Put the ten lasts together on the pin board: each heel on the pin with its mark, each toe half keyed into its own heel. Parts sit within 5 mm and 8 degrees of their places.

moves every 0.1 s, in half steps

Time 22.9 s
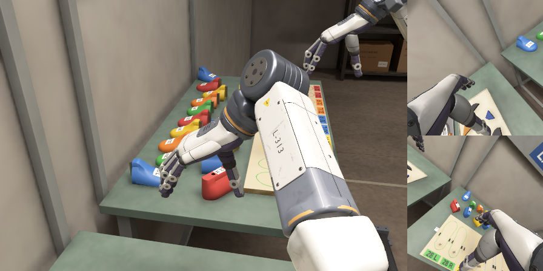C527 R584567467500600500402500521096t515488623i521606624m504606625r487607622l472604602e660581469 L504589375500600500598500479096t515512623i521394624m504394625r487393622l472396602e540570293

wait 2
R498502502
R494508503496502500500
R489514507494506499500
R487518511492508501500
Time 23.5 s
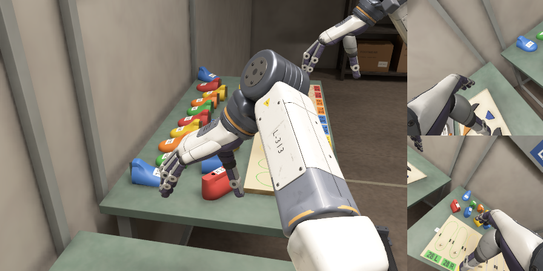C527 R582569467500600497403501523096t515488623i521606624m504606625r487607622l472604602e660581469 L504589375500600500598500479096t515512623i521394624m504394625r487393622l472396602e540570293

R483522512492508501500e490518503
R479528512490510501500e484522502
R472534513488512499500e484520502
R466540512486512499500e488516501
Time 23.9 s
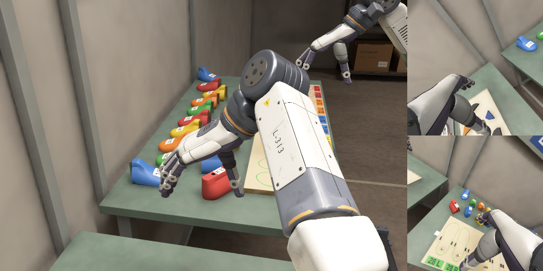C527 R578574469500600490404503529096t515488623i521606624m504606625r487607622l472604602e658585469 L504589375500600500598500479096t515512623i521394624m504394625r487393622l472396602e540570293

R462542512486512499500e480518502
R457546509486514499500e476524501
R451548507488514499500e472526501
R445552504488514499500e468524501
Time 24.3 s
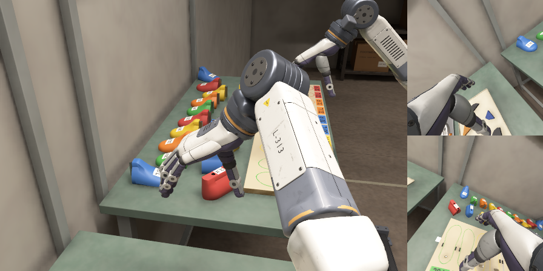C527 R569583471500598480408508538096t515488623i521606624m504606625r487607622l472604602e653589469 L504589375500600500598500479096t515512623i521394624m504394625r487393622l472396602e540570293

R440554500488514499500
R436554495488514497500e460518500
R433554489490514495500e456512499
R431552485492512495500e456508499
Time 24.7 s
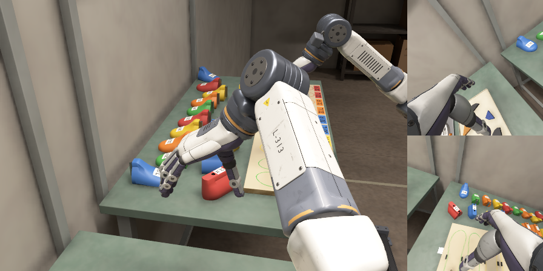C527 R556595469501596472412514546096t515488623i521606624m504606625r487607622l472604602e645593469 L504589375500600500598500479096t515512623i521394624m504394625r487393622l472396602e540570293

R430550480494512495500e456508497
R428548478496512496500e448500496
R428546474500510496500e450498495
R430542474504508496500e450492495
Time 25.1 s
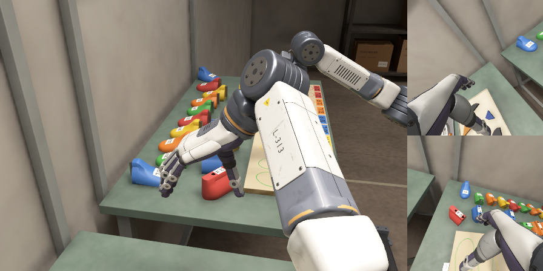C527 R542605465502595470417518552096t515488623i521606624m504606625r487607622l472604602e634594468 L504589375500600500598500479096t515512623i521394624m504394625r487393622l472396602e540570293

R434536475506508497500e450486495
R438530475508510497500e450486493
R442526478510508497500e454478493
R446522480512508497500e455476491
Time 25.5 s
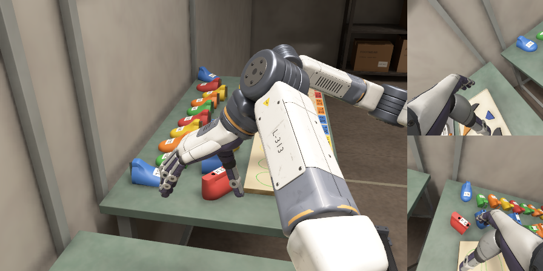C527 R529611459503597475420517558096t515488623i521606624m504606625r487607622l472604602e624590466 L503589375500600500598500479096t515512623i521394624m504394625r487393622l472396602e540570293

R449516485514508500500e463472492
R453512487514506500500e461474490
R461508492514506500500e467474490
R466506494514506501500e475472493
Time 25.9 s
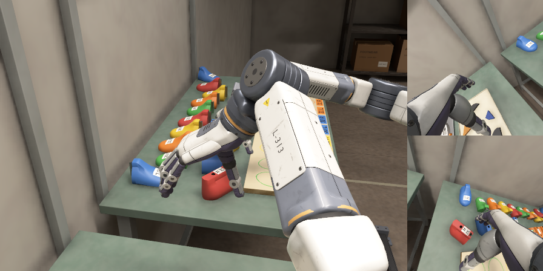C527 R519614457503599485423512563096t515488623i521606624m504606625r487607622l472604602e616585464 L504589375500600500598500479096t515512623i521394624m504394625r487393622l472396602e540570293

R470502499516506502500e477468493
R474498501514506501500e479476494
R478496502512504501500e483476492 Le500496498
R483500504512504501500e488482495
